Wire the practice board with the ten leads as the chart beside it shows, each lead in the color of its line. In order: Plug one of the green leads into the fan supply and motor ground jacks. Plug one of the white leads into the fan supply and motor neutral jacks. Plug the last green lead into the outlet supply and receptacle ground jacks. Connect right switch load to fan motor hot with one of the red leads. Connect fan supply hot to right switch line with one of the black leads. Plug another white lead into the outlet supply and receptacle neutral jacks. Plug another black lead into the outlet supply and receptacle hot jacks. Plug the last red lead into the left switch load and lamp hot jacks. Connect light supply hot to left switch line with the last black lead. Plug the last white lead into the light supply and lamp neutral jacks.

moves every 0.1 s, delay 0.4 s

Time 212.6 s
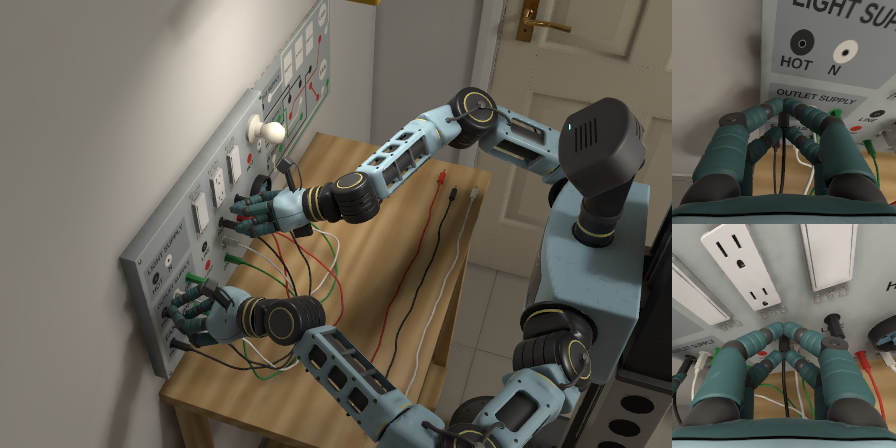C545 R459733486409538519532534588000t519494631i519506631m481509632r481491632e562713530 L439736433417541538534483593000t519505631i519493632m481491631r481509631e541725362

R487505507 L487504506
R485506508 L485506506
R483507508 L483506507
hold
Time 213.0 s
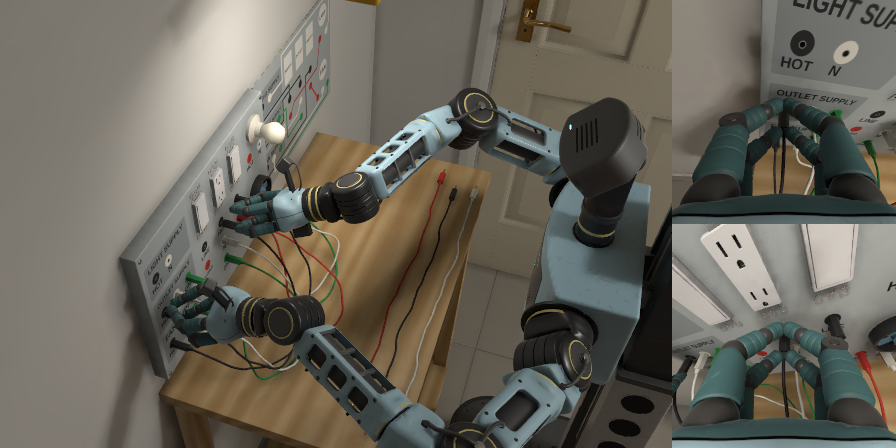C545 R458733486409538518532534588000t519494631i519506631m481508632r481491632e562714530 L439735434417541538534483593000t519505631i519493632m481491631r481508631e540724363

L487506505
L487506505
hold
hold
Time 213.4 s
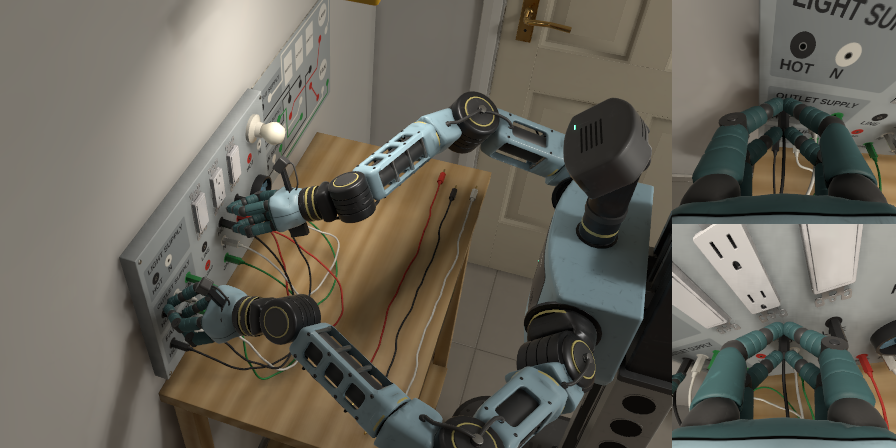C545 R457733486409538518532534588000t519494631i519506631m481508631r481491631e561715529 L438736434417541538534483593000t519505631i519493632m481491631r481508631e538724364

hold
R494502503 L495502502
R500499501i500494497m500491497 L501499500m500508498r500492498
R503498500t500501499i500498498m500495498r500505498 L503499499t500499499i500504498m500505499r500496499
